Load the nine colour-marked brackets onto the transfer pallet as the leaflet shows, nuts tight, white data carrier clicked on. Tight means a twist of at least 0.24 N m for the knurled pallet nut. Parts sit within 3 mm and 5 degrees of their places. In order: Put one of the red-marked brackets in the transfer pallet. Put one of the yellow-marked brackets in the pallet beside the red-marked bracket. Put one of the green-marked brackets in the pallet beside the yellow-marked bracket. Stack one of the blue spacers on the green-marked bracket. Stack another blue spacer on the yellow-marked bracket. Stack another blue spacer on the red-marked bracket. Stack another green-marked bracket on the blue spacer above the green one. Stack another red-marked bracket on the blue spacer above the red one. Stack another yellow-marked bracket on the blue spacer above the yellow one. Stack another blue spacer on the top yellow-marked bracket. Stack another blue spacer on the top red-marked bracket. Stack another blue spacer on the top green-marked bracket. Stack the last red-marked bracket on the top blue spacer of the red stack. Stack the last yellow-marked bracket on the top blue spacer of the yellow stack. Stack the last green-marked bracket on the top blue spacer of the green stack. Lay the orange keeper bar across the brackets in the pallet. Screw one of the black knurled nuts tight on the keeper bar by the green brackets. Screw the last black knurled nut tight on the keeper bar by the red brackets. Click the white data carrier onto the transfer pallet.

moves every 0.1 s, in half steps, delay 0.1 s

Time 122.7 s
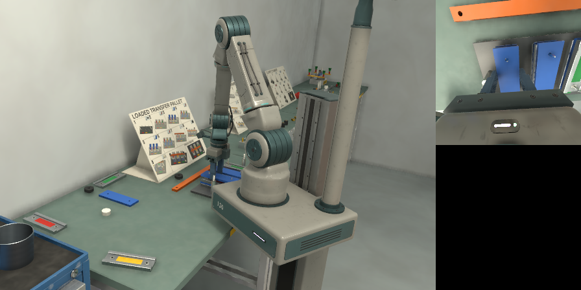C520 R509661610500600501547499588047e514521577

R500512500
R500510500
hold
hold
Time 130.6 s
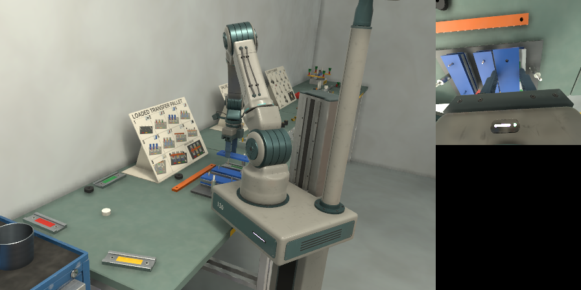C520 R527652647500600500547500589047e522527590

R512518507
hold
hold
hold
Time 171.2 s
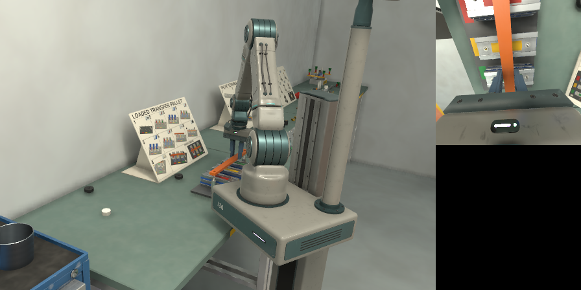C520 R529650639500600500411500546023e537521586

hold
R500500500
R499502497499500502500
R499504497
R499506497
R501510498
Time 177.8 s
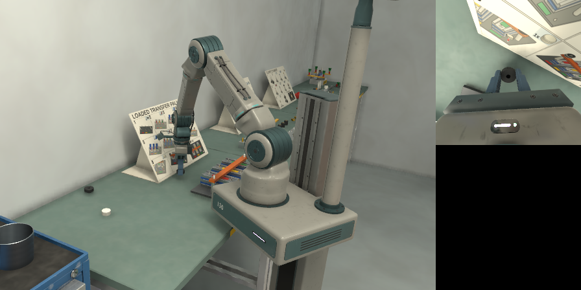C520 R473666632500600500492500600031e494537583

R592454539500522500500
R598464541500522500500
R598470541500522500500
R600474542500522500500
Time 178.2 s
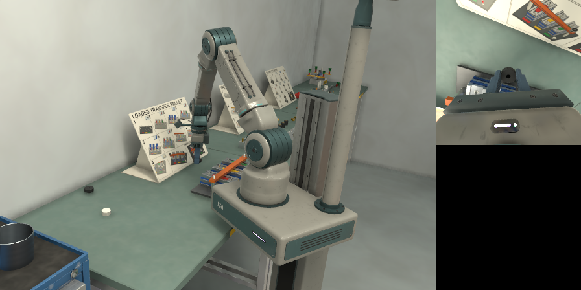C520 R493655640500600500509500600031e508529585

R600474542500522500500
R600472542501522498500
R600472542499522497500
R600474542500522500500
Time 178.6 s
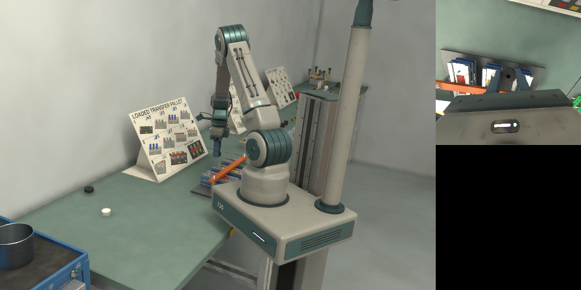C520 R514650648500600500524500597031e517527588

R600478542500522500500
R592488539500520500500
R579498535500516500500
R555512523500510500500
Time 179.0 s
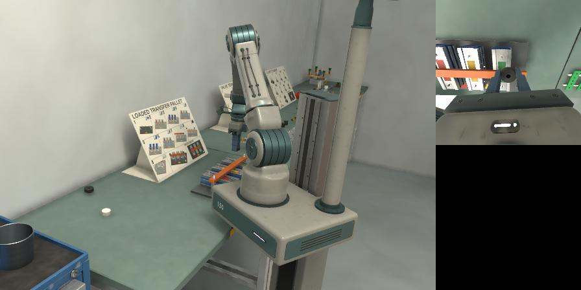C520 R531646656500600500537500593031e523528591

R533520514
R513516505501502498500
hold
hold
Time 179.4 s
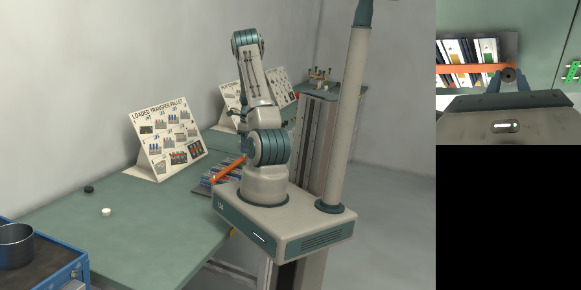C520 R539650659500600500542500591031e526531596

hold
R498500499
R497504501
R497508501
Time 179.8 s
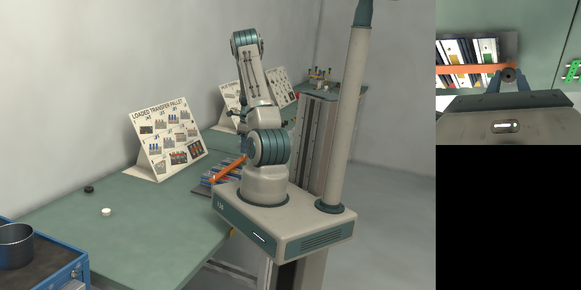C520 R539650659500600500542500591031e526531596

R497510501
R498510499
R500510500
R500512500
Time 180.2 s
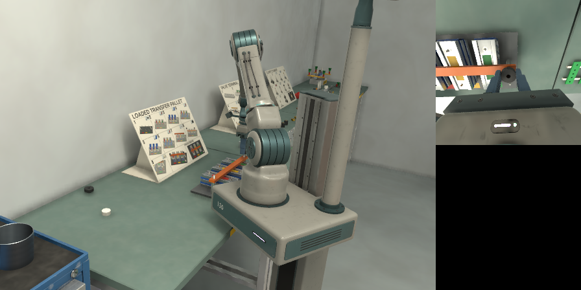C520 R539651659500600500541500591031e526532597

R500518500
R500500500
hold
hold
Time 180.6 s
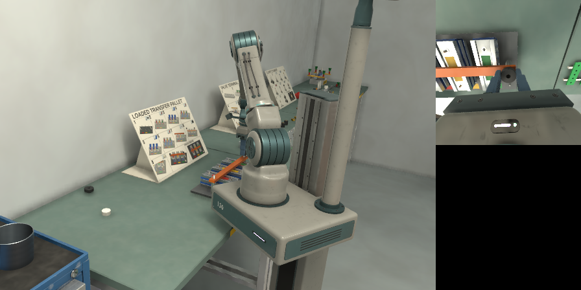C520 R539652659500600500542500591031e526533597

hold
hold
hold
R501500498
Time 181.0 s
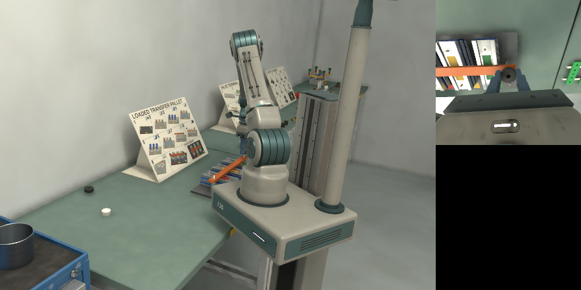C520 R539651659500600500541500591031e526532597

R500504500
R500506500
R500508500
hold
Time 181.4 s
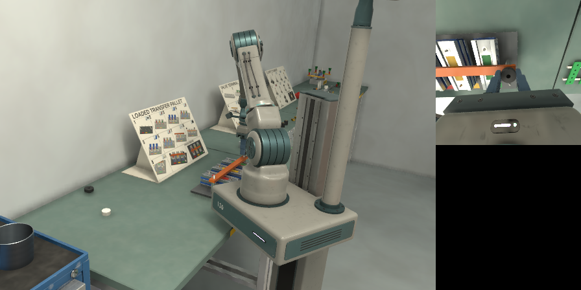C520 R539652659500600500542500591031e526532597

R498506499
R498506499
R498506499
R500506500
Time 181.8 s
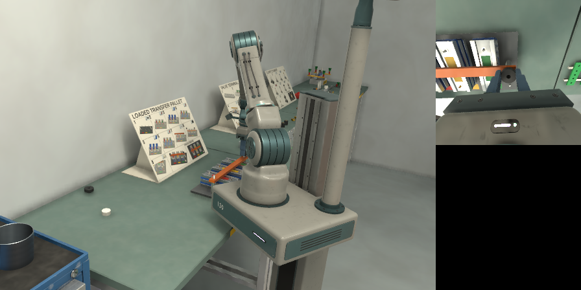C520 R539653659501600500542500591030e526533598

R499506497
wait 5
R496506498
R498506499
R500506500
hold
R501506498
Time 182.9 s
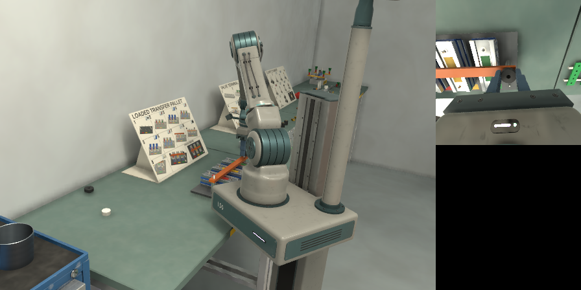C520 R539653659500600500542500591030e526533598

hold
R502506496
hold
R500506496
R499506493
hold
R498506495
R495506496
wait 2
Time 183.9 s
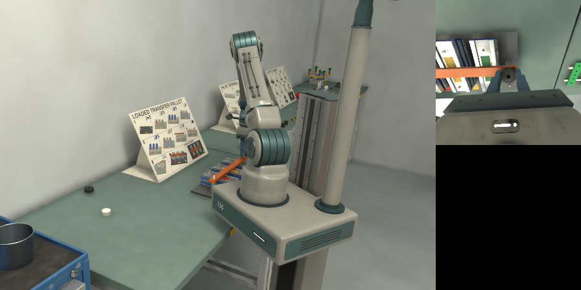C520 R539653659500600500542500591030e526533598

R494506498
hold
R496506500
R495506502
R497506503
R497506501
R498506504
R500506504
R501506503
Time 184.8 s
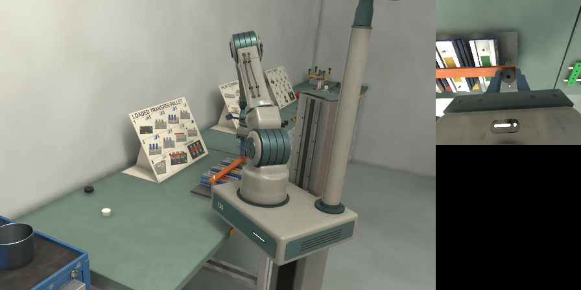C520 R539653659501600500542500591030e526533598

R502506501
R504506502
hold
R505506498
hold
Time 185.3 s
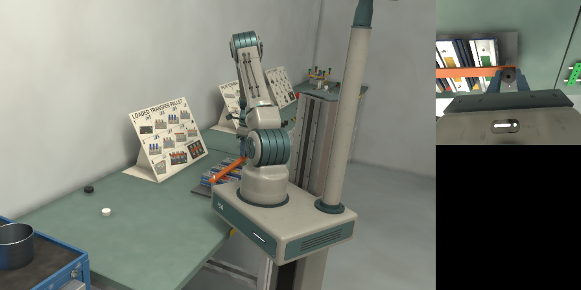C520 R539653659500600500541500591030e526533598

R506506496
R505506493
hold
R506506492
R502506490
R503506488
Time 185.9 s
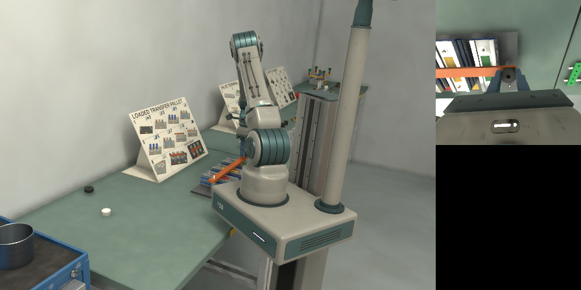C520 R539653659500600500541500591030e526533598

R502506490
R501506492
R500508496
R500508500498498499500
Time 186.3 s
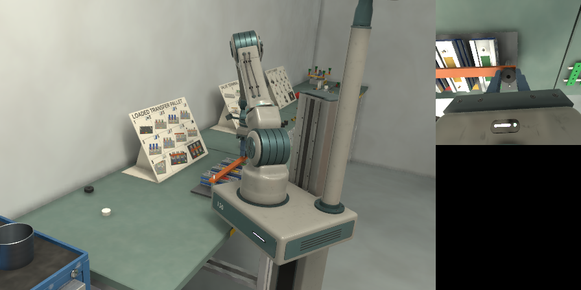C520 R539653659500600500541500591030e526533598

R499506502
R498506504
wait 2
R499506502
R499506502500500500500
R496506505
hold
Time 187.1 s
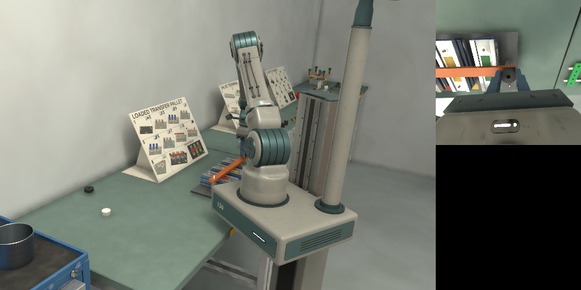C520 R539653659501600500541500591030e526533598

R495506507
R494506508
R494506510
R499502502
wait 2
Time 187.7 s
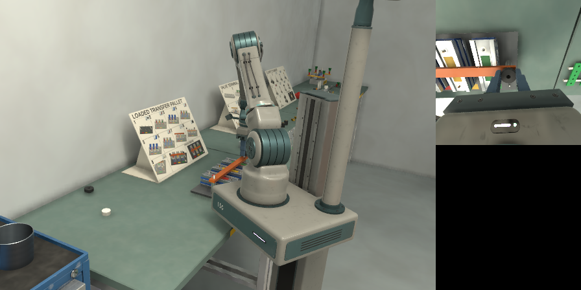C520 R539653659501600500541500591030e526533598

hold
hold
R499502502500544500500
R499502502500588500500
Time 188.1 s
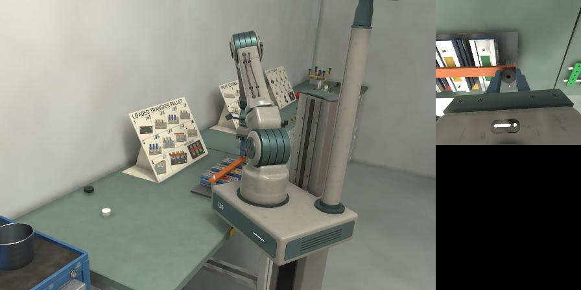C520 R539653659501600500542500591030e526533598

R499502502501614498500
R497500501501616498500
R497500501501616498500
R497500501501616498500
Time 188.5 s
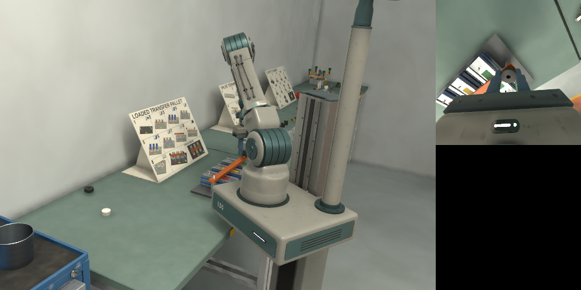C520 R539653660500600499593500536030e519535598

R497500501503616499500
R496500500501616498500
R496500500501614498500
R496500500501614498500
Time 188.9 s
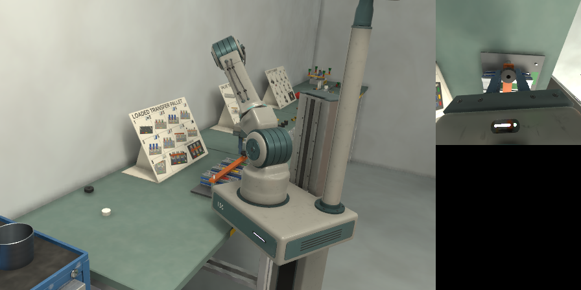C520 R540654660500600499591500458030e511539598

R494500500501616498500
R493500501501616498500
R493500501501616498500e450534496
R492500503501616498500
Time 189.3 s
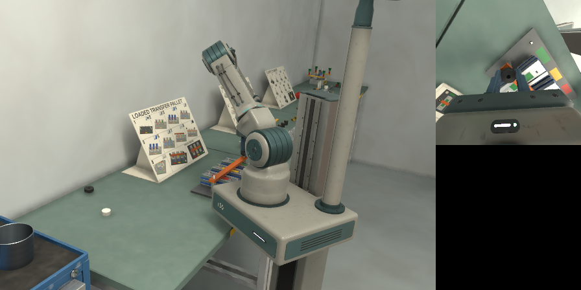C520 R540654659500600499533500406030e504544598

R492500503501616498500
R491500505501614498500
R491500505501614498500
R491500505501616498500
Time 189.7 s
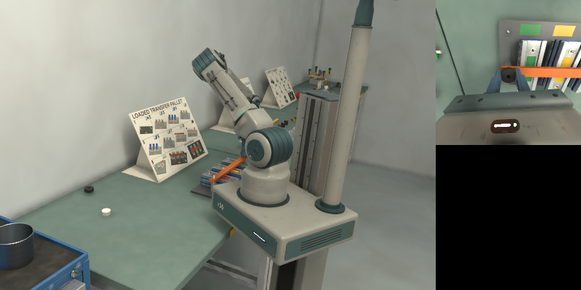C520 R540654659500600499455499410030e496550597

R492498508503616499500
R492498508503614499500e468538498
R492498508503614499500
R494498508503616497500
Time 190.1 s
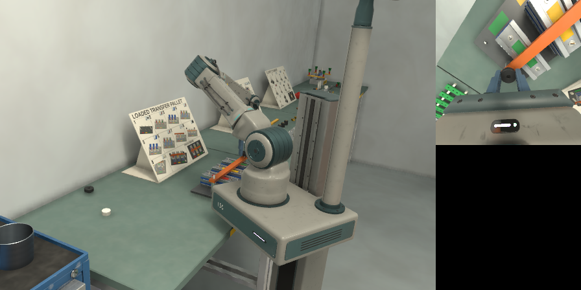C520 R539654659500600499405500469030e490557597

R494498508503616497500
R494498508503608497511
R496498509503570497500
R496498509503530497500
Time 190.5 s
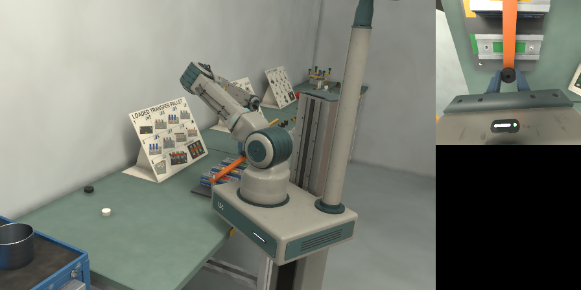C520 R539654659500600499410500543041e486563597

R502500501501506498500e494510500
R503500499500494500500
R502500501500454500500
R500500500500410500500
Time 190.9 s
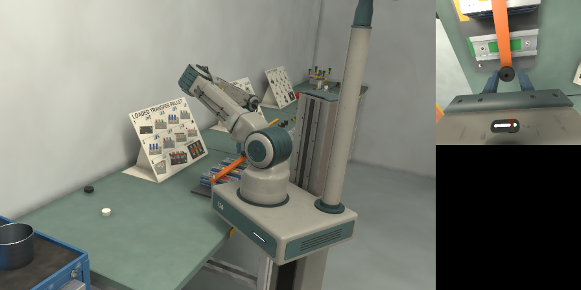C520 R539654660500600500411500545041e485564597

R501498498500386500500
R501500498498382499500e520472500
R500500500498380499500
R498500499500380500500
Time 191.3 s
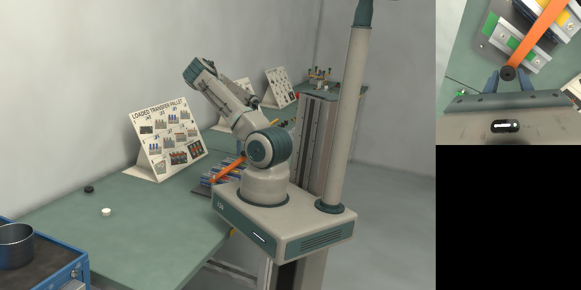C520 R539654660501600500405501469041e489559597

R500498500499380502500e526466500
R501498498497382501500
R500500500497382501500
R500500500500382500500
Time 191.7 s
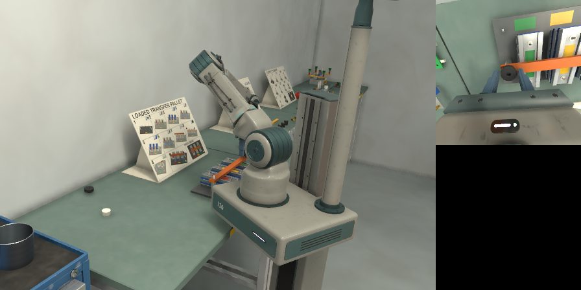C520 R539654660501600499459500409041e494552597

R500500500500380500500
R500500500499380502500
R500500500497380501500e534474501
R500498500499382502500
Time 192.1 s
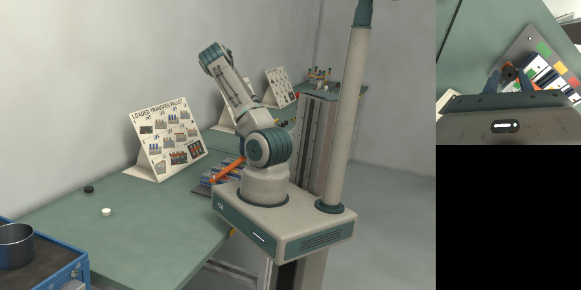C520 R539654660501600500549499413041e503544597

R498500499500382500500
R500500500500382500500
R501500498498380499500
R500498500497380501500
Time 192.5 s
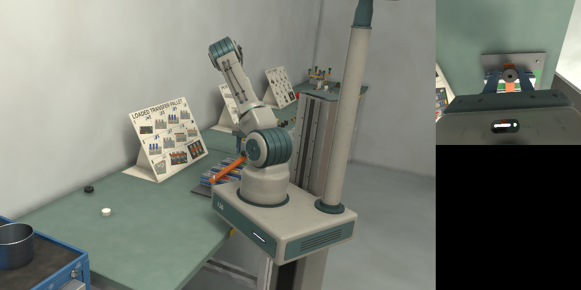C520 R539654660501600500595499468041e509540597

R500498500499382502500
R500500500499382502500
R500500500500382500500
R498500499500380500500
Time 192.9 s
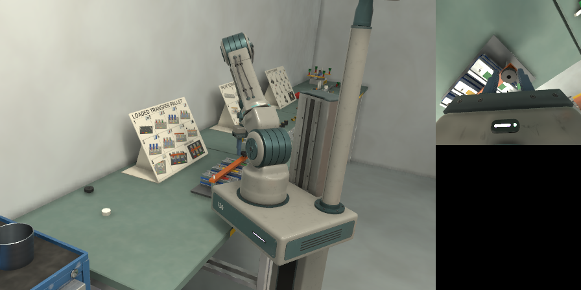C520 R539654660500600500582500557041e520535598

R500500500500380500500
R501500498498382499500
R500500500498382499500e536492502
R500500500499390502500
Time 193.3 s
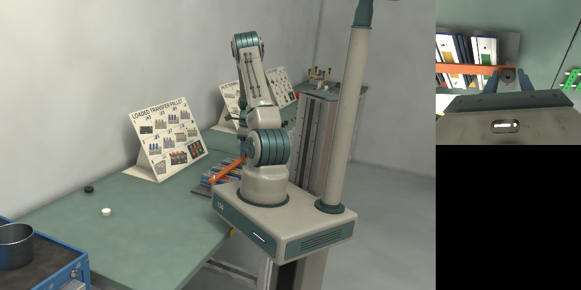C520 R539654660501600500523500597041e527533598

R500500500499428502500
R501500498500470500500
R498500499
R498500499500500500460
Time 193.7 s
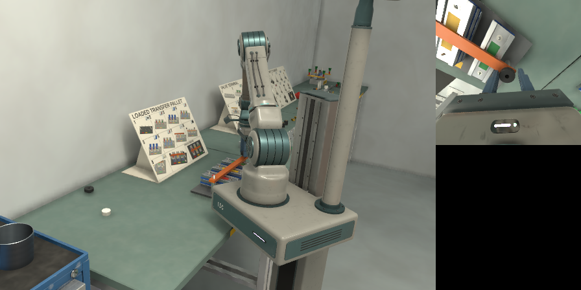C520 R539654660501600500480500598041e532532598

R502500501500502500460
R502500501500502500463
hold
R500500504502508501500
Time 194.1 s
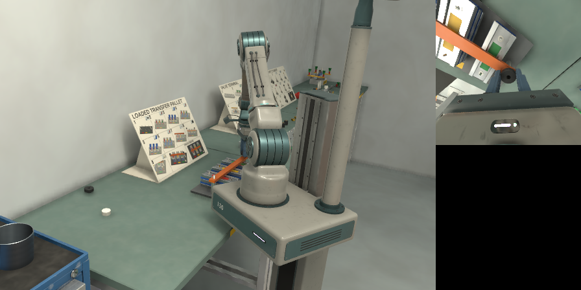C520 R539654659501600499480501598032e532532598

R500500504502546501500
R500500504503590499500
R500500504501614498500
R501500503501620498500
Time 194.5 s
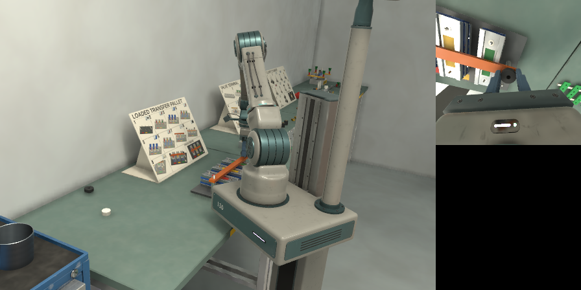C520 R539654659500600499530501595032e527533598

R501498503503620499500
R502498501503620499500
R500498500501620498500e447518497
R501498498501620498500
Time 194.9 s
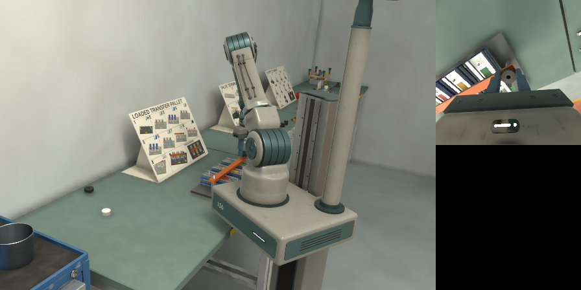C520 R539654660500600500591500541032e519536598

R499498497501618498500
R499498497501618498500
R496498498499618497500
R494498498499620497500
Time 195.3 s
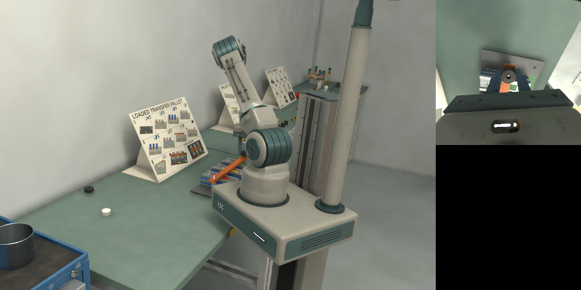C520 R540654660500600500592500460032e510540598

R494498498500620500500
R494498500500618500500
R492498499500618500500
R491498501500618500500
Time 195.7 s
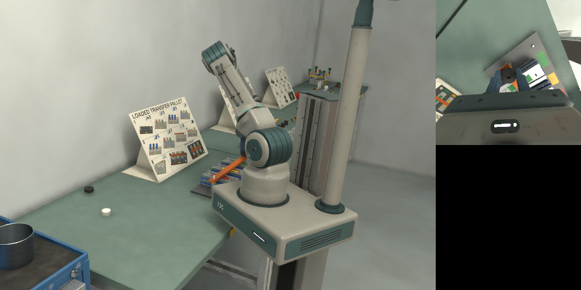C520 R540654659501600500542499409032e503544598

R492498503502620501500e458536497
R494498504502618501500
R494498504503618499500
R493498506503618499500
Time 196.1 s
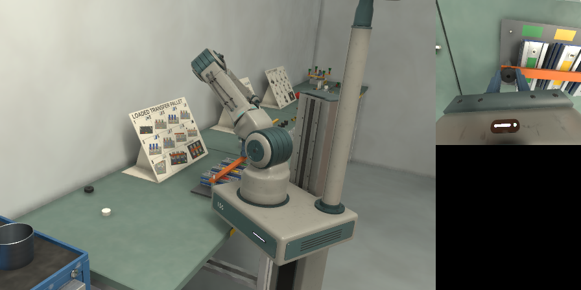C520 R540654659501600499461499408031e495551597

R493498506503620499500
R493496506503620499500
R493496506503618499500e471534497
R495496507503618497500e471536497
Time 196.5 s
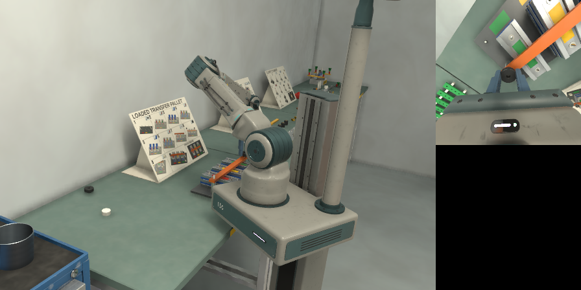C520 R539654659500600499405500467031e490557597

R495496507503618497500e473536497
R495496507503612497500
R495496507501572498500
R497496507501530498500
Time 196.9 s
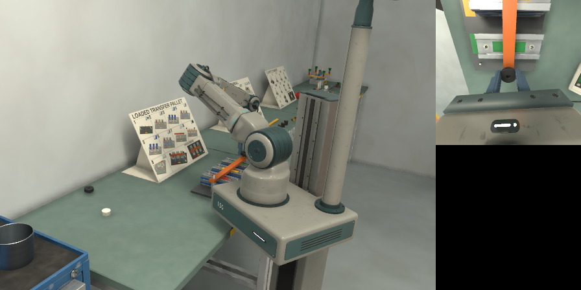C520 R539654659500600499410500544031e485564597

hold
hold
R498498506501498498511
R498498504501490498500
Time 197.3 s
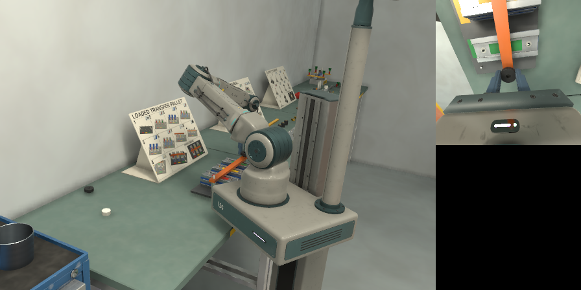C520 R539654659500600499413500549031e485565597

R498500499498452499500
R501502498500410500500e514480502
R503500499500386500500
R501500498500382500500
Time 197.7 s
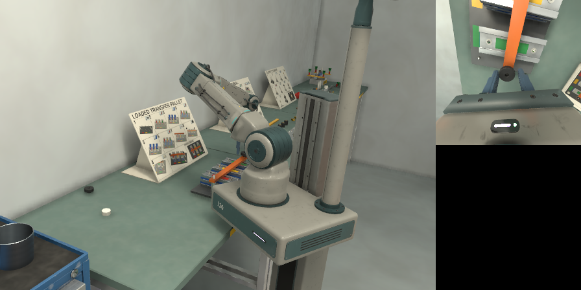C520 R539654659501600500400501500041e487561597

R501498498498380499500
R501500498498380499500e523470501
R500500500499380502500
R500500500499382502500
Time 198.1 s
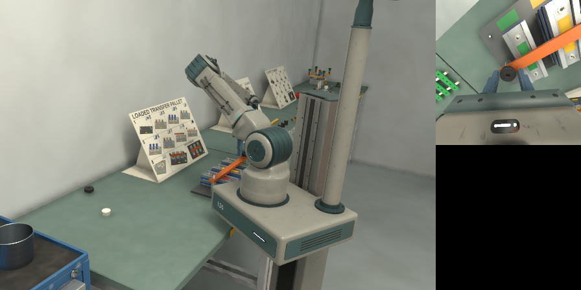C520 R539654659501600500433500426041e492554597

R500500500499382502500e528470501
R500500500498382499500
R498500499498380499500
R500498500500380500500
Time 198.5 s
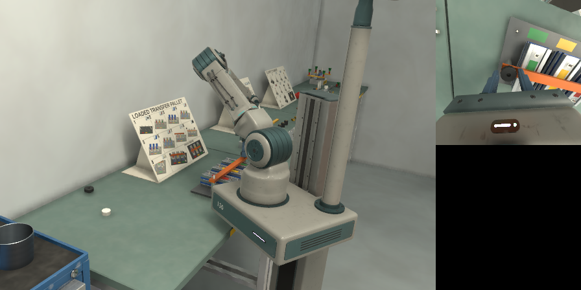C520 R539654659501600500499500400041e496550597

R501498498499380502500
R500500500499382502500
R500500500498382499500
R500500500500382500500
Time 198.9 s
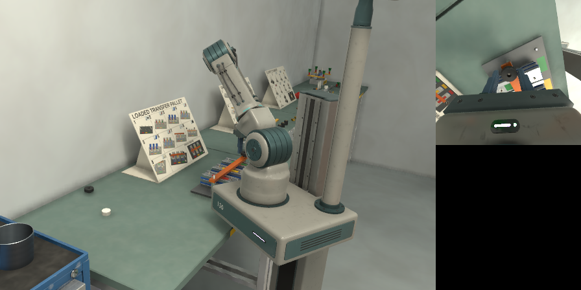C520 R539654659500600500574500432041e504543597

R500500500499380502500
R500500500497380501500
R500498500498382499500e536482502
R498498499500382500500
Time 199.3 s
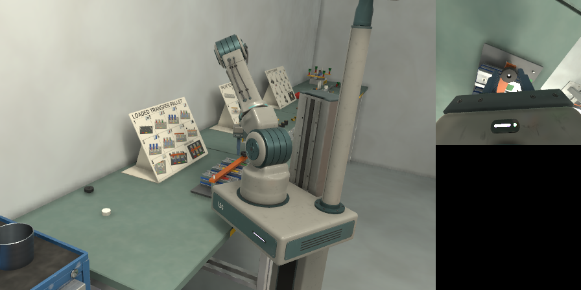C520 R539654659501600499598499520041e515537598

R501500498499382502500
R503500499499382502500
R500500500500382500500
R498498499500380500500
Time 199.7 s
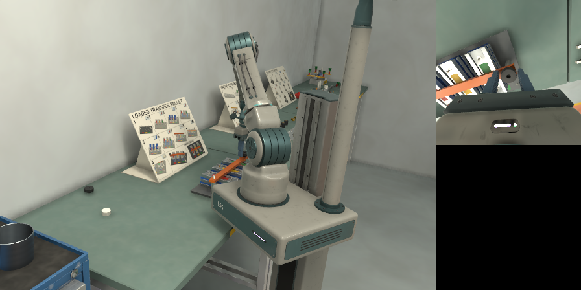C520 R539654659500600500560500580041e522534598

R500500500498380499500
R502500501497388501500
R500500500499428502500
hold
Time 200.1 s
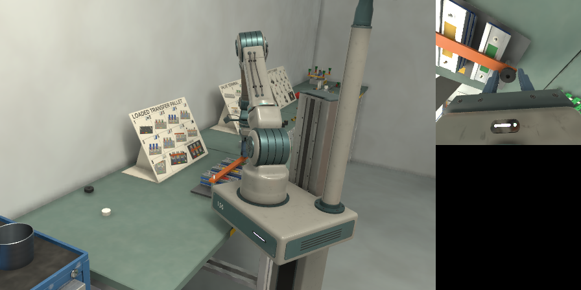C520 R539654659500600499482501598041e532532598

R498500499500496500500
R500500500500500500460
R500500500500500500460
R501500503503500499468
